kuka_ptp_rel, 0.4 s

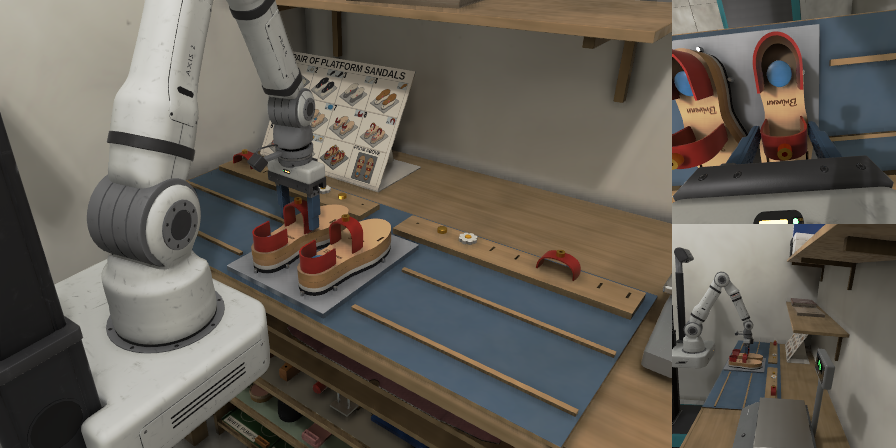R joints -12 23 132 0 25 14, 436 78 847, 0 0 -100, 5 100 0, 67. Torso joints 465. Base. Camera -320 -633 1390, 68 56 -48, 62 -78 -3

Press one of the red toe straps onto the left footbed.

PTP_REL {A1 0.00, A2 -4.54, A3 -0.76, A4 -0.02, A5 5.28, A6 0.02}
